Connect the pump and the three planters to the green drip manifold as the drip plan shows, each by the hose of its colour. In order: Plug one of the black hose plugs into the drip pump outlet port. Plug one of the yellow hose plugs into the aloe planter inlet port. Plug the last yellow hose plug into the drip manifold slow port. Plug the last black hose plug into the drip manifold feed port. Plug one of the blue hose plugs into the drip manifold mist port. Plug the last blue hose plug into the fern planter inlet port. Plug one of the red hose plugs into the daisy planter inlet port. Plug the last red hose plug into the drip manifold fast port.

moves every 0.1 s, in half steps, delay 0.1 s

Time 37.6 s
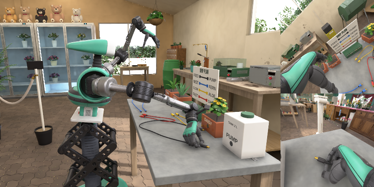C511 R571614479536586465435496424003t518532606i518558608m506544574r490540566l479539560e500542484 L519485637500600500401500487096t515512623i521394624m504394625r487393622l472396602e459501676

R495460504t500503500i501495500
R495456504t500503500i501495499
R497468503t500503500i501495499
Rt500503500i500497500
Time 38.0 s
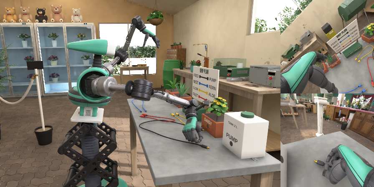C511 R571607479536586465435497424000t518536606i519553608m506544574r490540566l479539560e499539482 L519485637500600500401500487096t515512623i521394624m504394625r487393622l472396602e459501676

Rt500503500
Rt500504500
Rt500504500
Rt500505500
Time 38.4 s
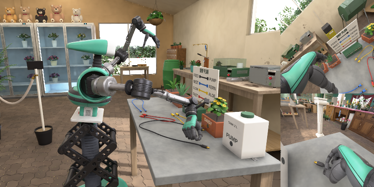C511 R571606480536586465435496424000t518539607i519552608m506544574r490540566l479539560e499539482 L519485637500600500401500487096t515512623i521394624m504394625r487393622l472396602e459501676

R500498500503500503500t500502500i500501500
R502498504510500509500t500496501i499506500
R506496508514500513500t500489500i499512499
R507494512515500515500t500488499i498512499
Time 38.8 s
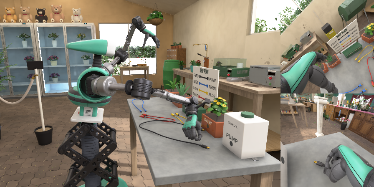C511 R571606481532590470436498424000t517536608i518558608m506544574r490540566l479539560e500539483 L519485636500600500401500487096t515512623i521394624m504394625r487393622l472396602e459501676

R505494511512500512500t500491499
hold
R500500500503500501500i500501500
R500500500
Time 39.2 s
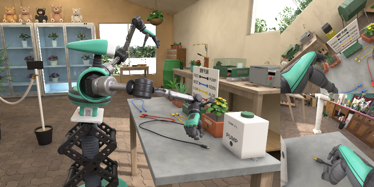C511 R572605482527593475436498424012t517527607i517566608m506544574r490540566l479539560e500539484 L519485637500600500401500487096t515512623i521394624m504394625r487393622l472396602e459501676

hold
R500506496
R499518487
R497528482
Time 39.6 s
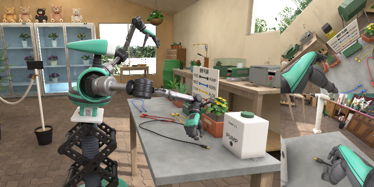C511 R572606482527593476436499423013t517527607i517566608m506544574r490540566l479539560e500539484 L519485637500600500401500487096t515512623i521394624m504394625r487393622l472396602e459501676

R497530484
R500530489
R500526496
R500520500
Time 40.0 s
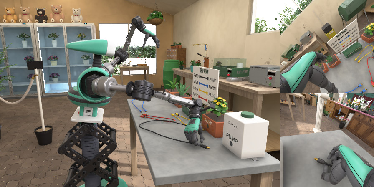C511 R571613479527593476436499424013t517527607i517566608m506544574r490540566l479539560e500542484 L519485636500600500401500487096t515512623i521394624m504394625r487393622l472396602e459501676

R498516501
R500510500
hold
hold
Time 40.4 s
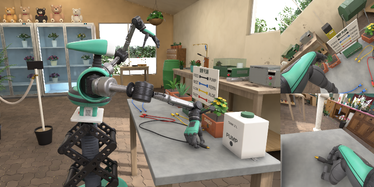C511 R571615479527593476436499424012t518528606i518566607m506544574r490540566l479539560e500543485 L519485637500600500401500487096t515512623i521394624m504394625r487393622l472396602e459501676

hold
R500504500495500498500t499499501
R498500501489500496500t499502501i500498500
R498498501t499504501i500495500
hold
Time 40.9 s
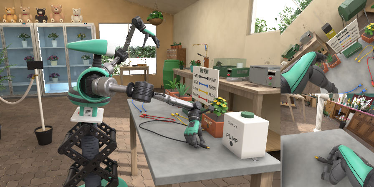C511 R571614479529592472436497424011t518528606i518565608m506544574r490540566l479539560e500543485 L519485637500600500401500487096t515512623i521394624m504394625r487393622l472396602e459501676

Rt500504500i501495500
Ri501495500
Rt500502500i501495500
Rt499502500i500495500
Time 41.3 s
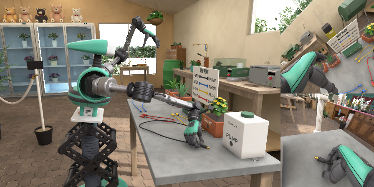C511 R571614479529591472436497424003t518533606i519558608m506544574r490540566l479539560e500543485 L519485637500600500401500487096t515512623i521394624m504394625r487393622l472396602e459501676

Rt499503500i500495500
Rt499503500i500495500
Rt500499500i500499500
Rt501508496i502491495m500500499r500500499l500500499
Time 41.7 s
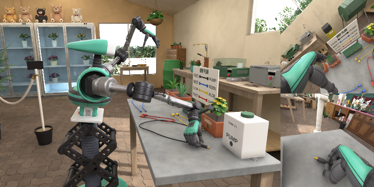C511 R571614479529591472436497424000t518535607i519555609m506544574r490540566l479539560e500543485 L519485637500600500401500487096t515512623i521394624m504394625r487393622l472396602e459501676

Rt502517490i504484489m500500497r500500497l500500497
Rt502518489i503483488m500500497l501500497
Rt501513493i502488492m500500497r500500497
Rt501510495i502490494m500500497r500500497l501501497
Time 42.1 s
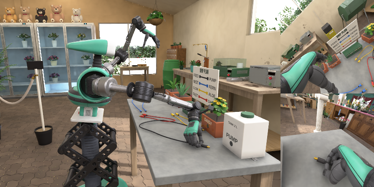C511 R571615479529591472436497424000t518536606i519553608m506544571r490540563l479539557e501543485 L519485637500600500401500487096t515512623i521394624m504394625r487393622l472396602e459501676

Rm500500497
Rm500500497r500500497l500500498
Rm500500497r500500497l500500498
hold
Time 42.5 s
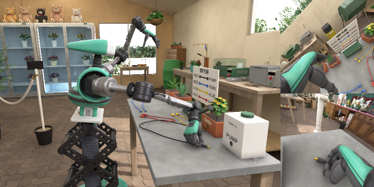C511 R571615479529591472436497424000t518536606i519553608m506544567r490540560l479540554e501543485 L519485637500600500401500487096t515512623i521394624m504394625r487393622l472396602e459501676

R500498500m500500497r500501498l500501498
R498486501
R496472502
R494460502m500501499r499501499l500501499
